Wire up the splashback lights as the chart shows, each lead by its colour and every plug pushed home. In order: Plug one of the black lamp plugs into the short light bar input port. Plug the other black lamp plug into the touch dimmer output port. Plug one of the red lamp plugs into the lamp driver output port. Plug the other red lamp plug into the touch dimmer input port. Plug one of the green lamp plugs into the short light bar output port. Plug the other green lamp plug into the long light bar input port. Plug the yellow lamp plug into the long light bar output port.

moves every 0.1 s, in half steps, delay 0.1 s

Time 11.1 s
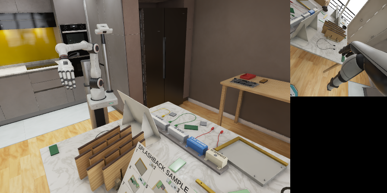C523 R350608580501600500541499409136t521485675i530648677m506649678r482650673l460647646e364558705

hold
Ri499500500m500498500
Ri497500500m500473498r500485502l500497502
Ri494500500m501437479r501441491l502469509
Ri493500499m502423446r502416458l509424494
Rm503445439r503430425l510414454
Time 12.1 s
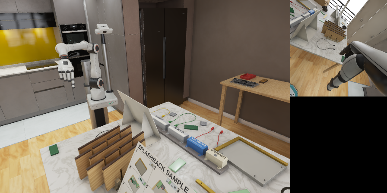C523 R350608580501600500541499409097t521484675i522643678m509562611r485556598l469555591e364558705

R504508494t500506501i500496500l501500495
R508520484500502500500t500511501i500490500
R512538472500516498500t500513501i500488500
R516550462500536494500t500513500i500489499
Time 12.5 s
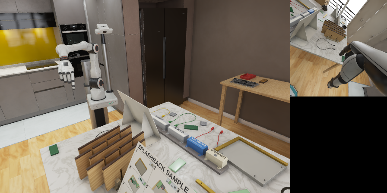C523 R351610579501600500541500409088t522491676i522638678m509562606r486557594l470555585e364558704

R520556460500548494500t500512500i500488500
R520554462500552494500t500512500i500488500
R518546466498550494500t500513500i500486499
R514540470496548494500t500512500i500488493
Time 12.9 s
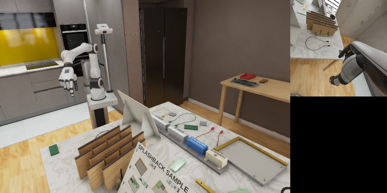C523 R355623569506600501505501400061t522508677i522620678m509562606r486557594l470555585e362558703

R514538472496548494500t500510499i500488486
R514536474496548494500t500509494i501488481
R512534474496546496500t500510486i502489486
R512534476494546496500t501509484i502490493
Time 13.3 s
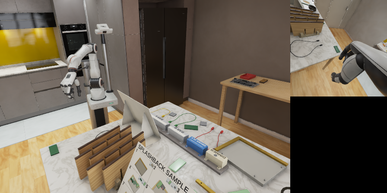C523 R358631563511599497470501405038t522523673i523601660m509562606r486557594l470555585e361558701

R514536476494548496500t500503491i501492499
R514536476496550496500t501506491
R514538474494552496500t501510494
R514540472494554496500t502511495
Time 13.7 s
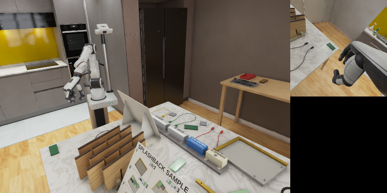C523 R361639557513599490438500422024t523532658i524593657m509562606r486557594l470555585e361558695

R516542470494556496500t500498502i501497499
R516544470492558496500t501505497i502490496m500500497r500501497l500501497
R518544470492558496500t501503499i500500499m501500500r500501500l501500500
R518544470492558498500t501508496i500497498m500500498r500501498l500500499
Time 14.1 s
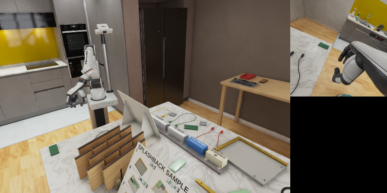C523 R365648550510597480411500455014t524539655i526586655m509562604r486557593l470556583e364559682

R520546468492558498500t500501501i499506502m500500502r499500501l500500502
R520550466492556498500l500500501
R522552466492556500500
R522554462492558500500
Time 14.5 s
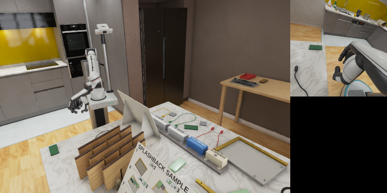C523 R368658542501596471400500497014t524542655i525592656m509562605r486557593l470556584e371564663

R524554462492552502500
R522554462494546502500
R518544468496530500500
R510532478498514500500
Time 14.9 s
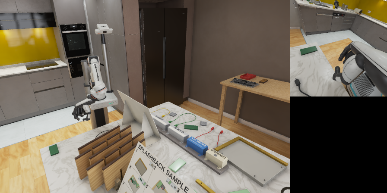C523 R373670534488594469406499534014t524542655i525592657m509562606r485557594l470555585e380578643

R502516490
R500504498
hold
hold
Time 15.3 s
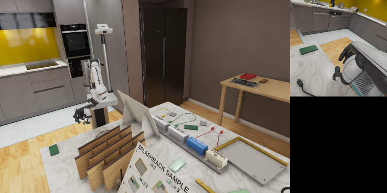C523 R374673531487594469407499537014t524542655i525592657m509562606r485557594l470555585e382584637

hold
hold
R498496502
hold
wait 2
